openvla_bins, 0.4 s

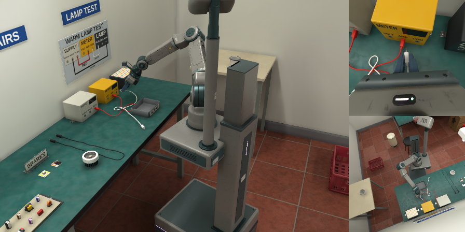R -317 -168 2131, -58 66 48, 14 -50 86, 11. Base. Camera 1008, -1 -86 -51

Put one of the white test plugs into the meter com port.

118 141 156 128 172 153 0 128 128 128
